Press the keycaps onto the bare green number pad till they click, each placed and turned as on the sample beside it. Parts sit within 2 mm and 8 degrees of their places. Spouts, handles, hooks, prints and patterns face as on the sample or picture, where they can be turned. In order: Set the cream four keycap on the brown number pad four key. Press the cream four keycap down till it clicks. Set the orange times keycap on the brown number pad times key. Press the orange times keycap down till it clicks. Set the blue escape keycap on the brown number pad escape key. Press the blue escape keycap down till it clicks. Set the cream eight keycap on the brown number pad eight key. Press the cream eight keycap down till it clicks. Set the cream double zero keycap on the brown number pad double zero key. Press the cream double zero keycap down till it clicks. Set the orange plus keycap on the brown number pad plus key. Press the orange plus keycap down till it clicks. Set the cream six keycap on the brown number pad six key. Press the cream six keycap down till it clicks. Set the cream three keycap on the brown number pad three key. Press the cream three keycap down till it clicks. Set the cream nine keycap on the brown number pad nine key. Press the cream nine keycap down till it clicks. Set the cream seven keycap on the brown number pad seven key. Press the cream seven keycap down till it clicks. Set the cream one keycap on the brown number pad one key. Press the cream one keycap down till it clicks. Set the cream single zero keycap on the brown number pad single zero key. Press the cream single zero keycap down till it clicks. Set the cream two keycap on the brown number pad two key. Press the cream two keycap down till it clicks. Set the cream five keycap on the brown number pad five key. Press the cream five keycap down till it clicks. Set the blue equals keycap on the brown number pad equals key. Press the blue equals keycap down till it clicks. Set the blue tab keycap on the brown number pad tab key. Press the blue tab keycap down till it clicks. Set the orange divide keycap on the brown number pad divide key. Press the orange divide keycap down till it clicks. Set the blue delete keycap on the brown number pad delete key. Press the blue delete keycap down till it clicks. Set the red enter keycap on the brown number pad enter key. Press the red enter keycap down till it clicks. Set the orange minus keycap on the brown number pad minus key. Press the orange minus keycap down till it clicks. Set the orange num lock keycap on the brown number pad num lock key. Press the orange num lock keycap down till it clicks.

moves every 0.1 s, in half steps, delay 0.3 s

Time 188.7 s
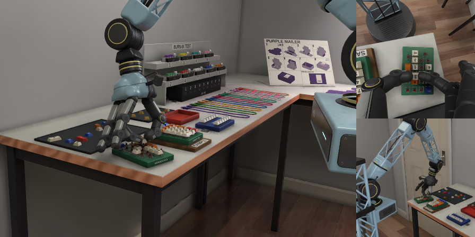C514 R477574491522593470430494429010t500482657i530609668m500515661r470612668e536421509

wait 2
R502506498500502500500
R504510496
R504512496
R502510498
R500508500
hold
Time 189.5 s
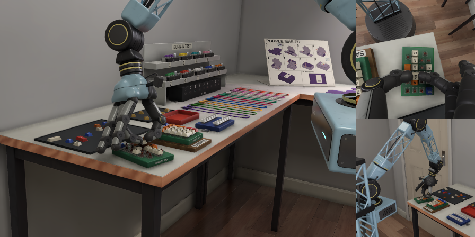C514 R478576491522593469429494430010t500482657i530609668m500515661r470612668e535422509

hold
hold
hold
hold
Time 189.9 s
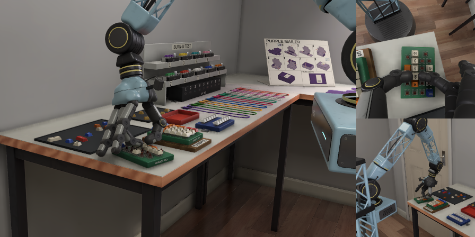C514 R478577491522593469429494430010t500482657i530609668m500516661r470612668e534422509

hold
R502502500
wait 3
Rt500501500i500501499m500496497
hold
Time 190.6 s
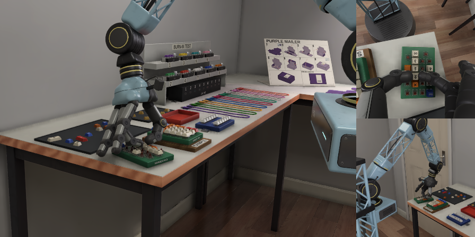C514 R478577491522593470429494430010t500482657i530609668m500516661r470612668e534422509

hold
hold
hold
hold
hold
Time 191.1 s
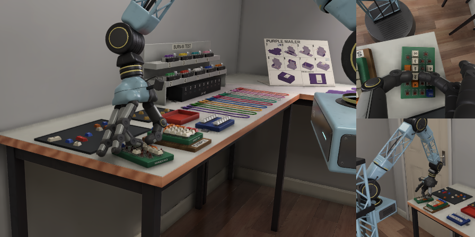C514 R478577491522593470429494429011t500482657i530610668m500516660r470612668e534422509

Ri500499501m500495498
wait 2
R502498500
R502494500
R500488500
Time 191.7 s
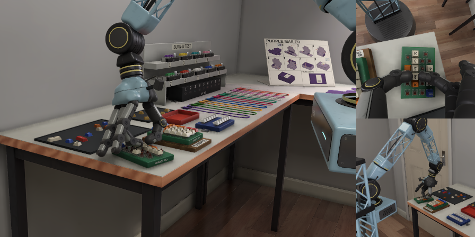C514 R478577491522593470429494429011t500482657i530610668m500516660r470612668e534422509

R498486500
R496490502
R496494504
hold
